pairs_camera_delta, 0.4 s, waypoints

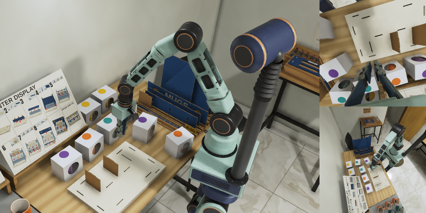R -176 117 1793, -14 73 67, -59 48 -65, 12. Base. Camera 1388, 9 -76 -64

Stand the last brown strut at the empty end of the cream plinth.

position x=+44 y=-101 z=+109 rotation rx=+0.2 ry=+0.2 rz=+0.6
